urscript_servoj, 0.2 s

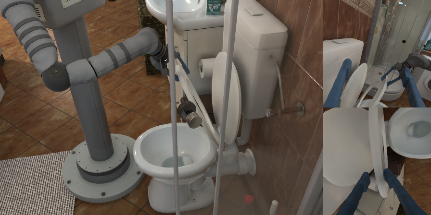R joints 48 21 -66 98 -148 74 89, 533 78 825, 24 55 -80, -63 -54 -56, 36. L joints -39 33 43 139 -86 49 -56, 391 324 1063, 81 -58 -8, -58 -81 9, 124. Camera 1066 -864 1507, -44 65 -62, 85 53 -6
servoj([0.8384, 0.3721, -1.1555, 1.7082, -2.5795, 1.2878, 1.5593]) # right
rq_move(181) # right
servoj([-0.6726, 0.5831, 0.7432, 2.4325, -1.5011, 0.8509, -0.9749]) # left
rq_move(0) # left

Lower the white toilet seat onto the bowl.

servoj([0.6765, 0.5090, -1.1272, 1.8374, -2.5689, 1.1530, 1.5399]) # right
servoj([-0.6727, 0.5836, 0.7426, 2.4329, -1.5031, 0.8494, -0.9723]) # left
